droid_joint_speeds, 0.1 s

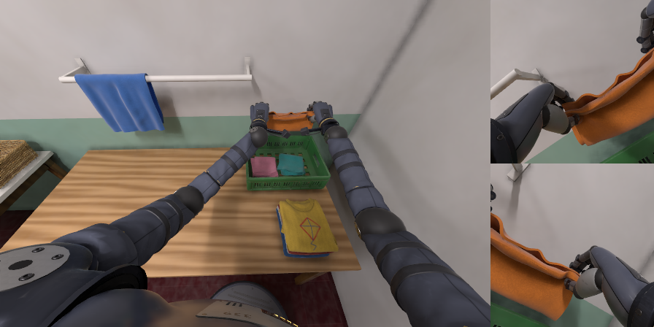R joints 53 7 -26 50 24 -12 1, 849 -107 301, 74 21 -64, 62 16 77, 9, tips 17 36 123, 21 59 125, 4 61 124, -13 56 122, -27 58 109. L joints 45 4 -35 70 140 44 -117, 791 98 300, 76 10 -64, -64 -8 -77, 8, tips 16 -38 123, 21 -60 125, 4 -62 124, -12 -57 122, -28 -60 109. Torso joints 779. Base. Head 14 48. Camera 126 19 709, 65 16 -74, 24 -97 0

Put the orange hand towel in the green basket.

[-0.07, -0.02, 0.08, 0.03, 0.07, 0.01, -0.16, 1.00, 0.000, 0.000, 0.000, 0.000, 0.000, 0.000, 0.000, 0.000, 0.000, 0.000, 0.000, 0.000, 0.000, 0.000, 0.000, -0.04, -0.01, 0.02, -0.03, -0.08, -0.05, 0.05, 1.00, 0.000, 0.000, 0.000, 0.000, 0.000, 0.000, 0.000, 0.000, 0.000, 0.000, 0.000, 0.000, 0.000, 0.000, 0.000, -0.084, 0.000, 0.000, 0.00, 0.00, 0.00]
